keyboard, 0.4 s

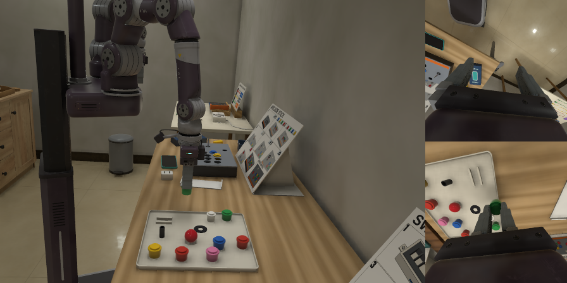R -46 411 940, 0 100 -1, -9 1 100, 23. L -354 210 1696, 0 100 0, -41 0 91, 94. Base. Camera 1380, 2 28 96, 100 -7 0

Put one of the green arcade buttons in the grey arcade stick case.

R> d23 r8 w92 x23 L> d1 w1
